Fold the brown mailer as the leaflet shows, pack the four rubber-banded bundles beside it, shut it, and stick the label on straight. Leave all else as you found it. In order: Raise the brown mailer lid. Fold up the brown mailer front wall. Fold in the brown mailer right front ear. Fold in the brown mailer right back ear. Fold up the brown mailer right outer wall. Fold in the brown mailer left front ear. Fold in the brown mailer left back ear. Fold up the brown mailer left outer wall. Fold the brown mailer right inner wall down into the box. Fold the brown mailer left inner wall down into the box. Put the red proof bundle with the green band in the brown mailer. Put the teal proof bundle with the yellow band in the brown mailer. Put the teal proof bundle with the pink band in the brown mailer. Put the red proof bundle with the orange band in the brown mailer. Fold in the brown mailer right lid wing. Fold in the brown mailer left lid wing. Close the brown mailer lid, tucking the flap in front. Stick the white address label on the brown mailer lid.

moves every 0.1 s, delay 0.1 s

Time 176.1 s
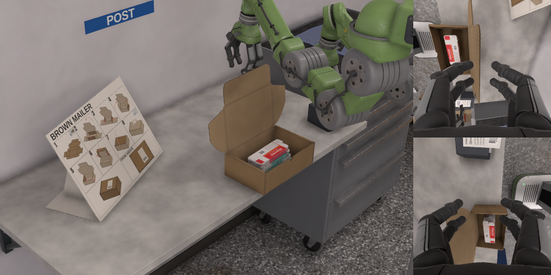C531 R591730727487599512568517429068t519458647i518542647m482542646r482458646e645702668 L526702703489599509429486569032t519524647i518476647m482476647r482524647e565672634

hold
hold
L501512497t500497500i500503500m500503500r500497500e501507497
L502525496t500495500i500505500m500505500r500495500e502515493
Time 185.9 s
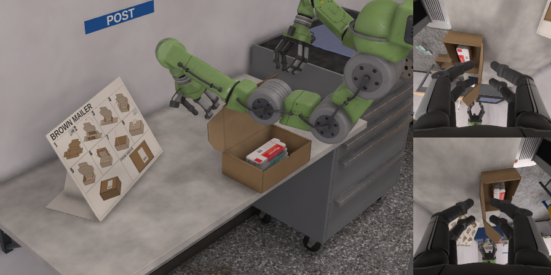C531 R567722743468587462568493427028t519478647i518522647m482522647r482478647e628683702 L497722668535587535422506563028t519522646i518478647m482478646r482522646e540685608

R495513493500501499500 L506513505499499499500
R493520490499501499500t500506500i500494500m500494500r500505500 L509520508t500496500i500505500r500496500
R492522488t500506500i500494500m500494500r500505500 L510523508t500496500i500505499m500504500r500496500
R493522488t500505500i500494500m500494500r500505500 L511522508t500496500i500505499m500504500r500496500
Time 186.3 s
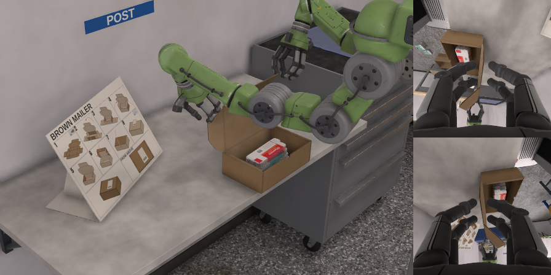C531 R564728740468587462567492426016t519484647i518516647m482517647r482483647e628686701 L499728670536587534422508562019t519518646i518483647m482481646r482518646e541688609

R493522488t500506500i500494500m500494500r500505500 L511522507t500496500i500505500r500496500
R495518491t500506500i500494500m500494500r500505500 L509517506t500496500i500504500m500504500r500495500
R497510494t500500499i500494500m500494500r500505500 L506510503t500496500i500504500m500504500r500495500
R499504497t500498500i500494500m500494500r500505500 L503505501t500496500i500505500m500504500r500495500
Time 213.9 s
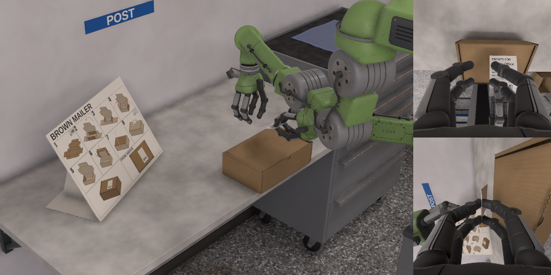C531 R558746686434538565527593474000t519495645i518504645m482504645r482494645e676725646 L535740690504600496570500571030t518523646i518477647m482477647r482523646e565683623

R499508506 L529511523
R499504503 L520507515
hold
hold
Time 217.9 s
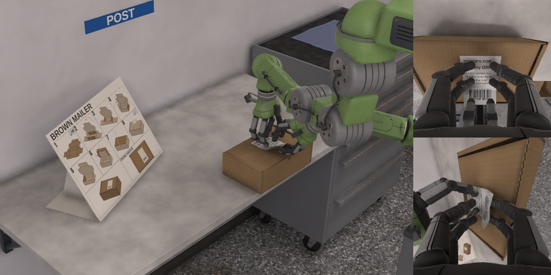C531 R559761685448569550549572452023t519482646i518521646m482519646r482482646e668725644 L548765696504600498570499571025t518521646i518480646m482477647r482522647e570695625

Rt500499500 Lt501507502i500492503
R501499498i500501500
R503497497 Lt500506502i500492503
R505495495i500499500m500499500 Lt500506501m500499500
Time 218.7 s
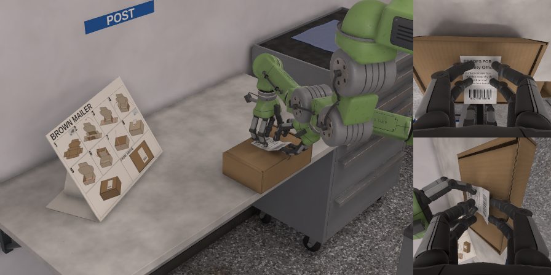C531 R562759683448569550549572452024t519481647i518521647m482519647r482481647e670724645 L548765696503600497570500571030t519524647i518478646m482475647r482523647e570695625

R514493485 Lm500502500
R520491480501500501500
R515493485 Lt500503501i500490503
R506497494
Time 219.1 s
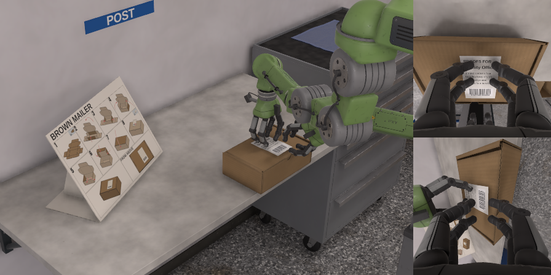C531 R568756676447568551549573452022t519481647i518519647m482519647r482481647e676723646 L548765696503600498570499571031t519524647i518477646m482477647r482523647e570695625

hold
hold
Lt499502501
hold
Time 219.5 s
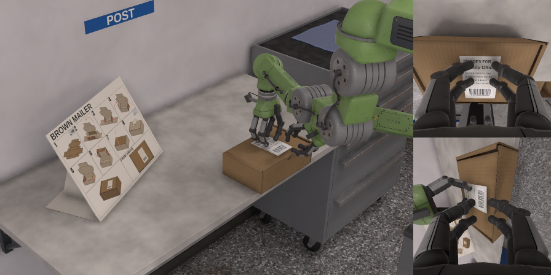C531 R569756676447568551549573452022t519481647i518519647m482519647r482481647e678722647 L548765697503600497570500571031t519524647i518477646m482477647r482523647e570695625

R499500499
hold
Lt500501501
R499500499
Li500491503
hold
R503495498499500499500 L501501495t500501500
R509486495497500497500 L503492492
R515480497495500494500 L511489486t500499500
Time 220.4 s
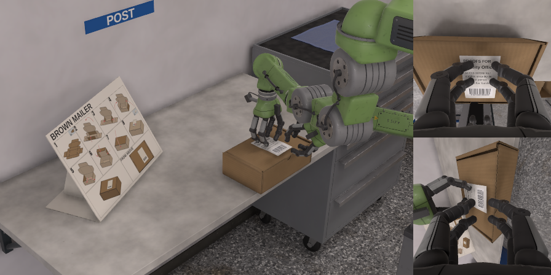C531 R569755676447569550549573452022t519481647i518519647m482519647r482481647e678722647 L548764696503600497570500571033t518524647i518476647m482477647r482523647e570695625

R518479503494501493500 L521490478i500501500
R518481510493501492500 L524499475t500499499i500507498
R518482516493500492500 L516507484t500499499
R517483521492500492500 L506512494i500505498
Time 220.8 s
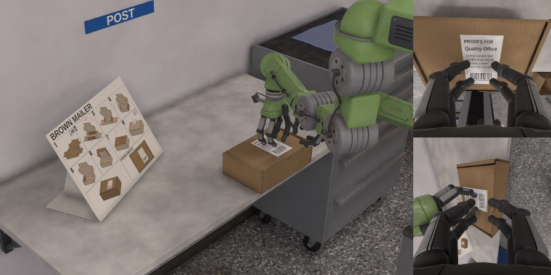C531 R575748677454577544555564446022t519481647i518519647m482519647r482481647e678720645 L555762689504600497570500571036t518523647i518472649m482477647r482523647e574697617

R517485524492500492500 L500511499
R513488519494500493500 L499499499
R506494509497500496500 L499481498i500501500
L495467491
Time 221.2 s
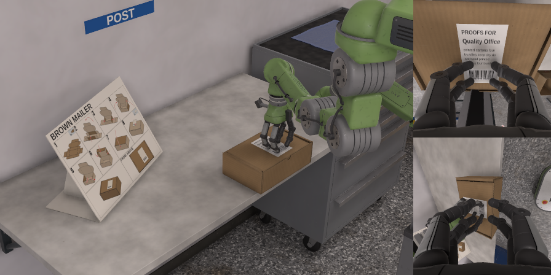C531 R582742686463586535561551440022t519481647i518519647m482519647r482481647e673718640 L556764687504600496570500571030t518523646i518477646m482477647r482523647e575699616

R501499498 L489464479
L483466467
L478468460
L474469457e498493473
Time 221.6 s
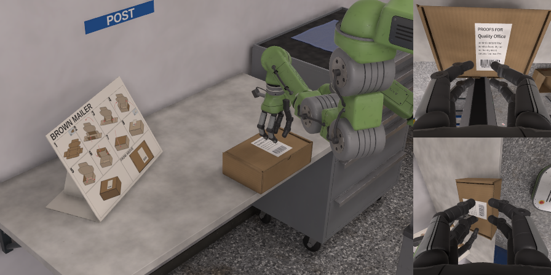C531 R583741686464587534562550439022t519481647i518519647m482519647r482481647e672717640 L552751681504600497570499571030t518523646i518477646m482477647r482523647e575695610

L474470457e498497475
L480477467e499498482
L490488483e499498492
hold
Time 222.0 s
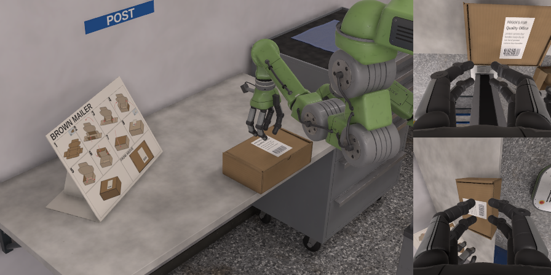C531 R583741686464586535562550439022t519481647i518519647m482519647r482481647e672717640 L543739664504600498570499571030t518523646i518477646m482477647r482523647e574693599

hold
hold
hold
hold
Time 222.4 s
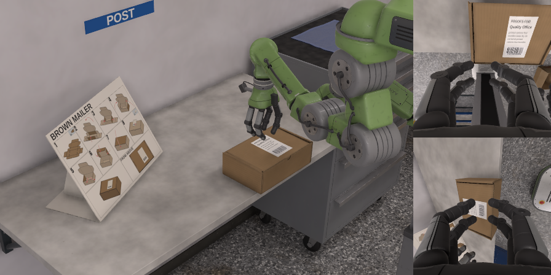C531 R583741686464586535562550439022t519481647i518519647m482519647r482481647e672717640 L542739664504600496570500571030t518523646i518477646m482477647r482523647e574692599

R502499499
hold
hold
hold
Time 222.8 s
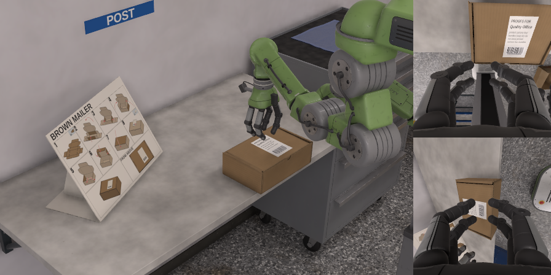C531 R583741686464586535562550439022t519481647i518519647m482519647r482481647e672717640 L542739663504600496570500571030t518523646i518477646m482477647r482523647e574692599

hold
hold
hold
hold
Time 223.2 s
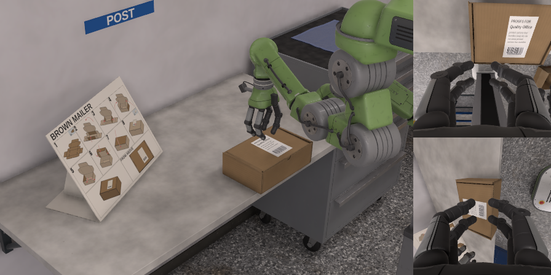C531 R583741686464586535562550439022t519481647i518519647m482519647r482481647e672717640 L542739664504600496570500571030t518523646i518477646m482477647r482523647e574692599

hold
hold
hold
hold
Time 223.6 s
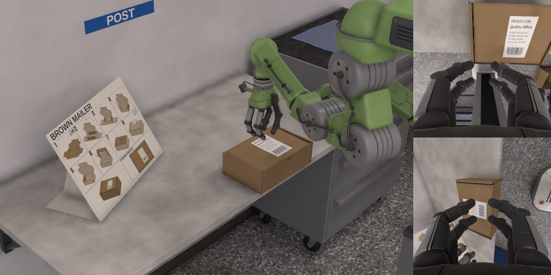C531 R583741686464586535562550439022t519481647i518519647m482519647r482481647e672717640 L542739663504600496570500571030t518523646i518477646m482477647r482523647e574692599

done
